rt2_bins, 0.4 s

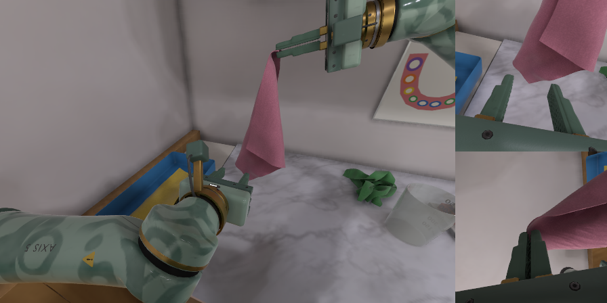R 525 -295 419, 69 68 -25, -18 -18 -97, 2. L 475 -167 186, 67 -67 -31, -71 -71 0, 45. Base. Head -25 32. Camera 227 -38 424, 77 -36 -53, -42 -91 0

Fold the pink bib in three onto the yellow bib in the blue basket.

0 126 127 128 128 128 132 246 127 127 130 129 128 120 152 128 128 128 128 128
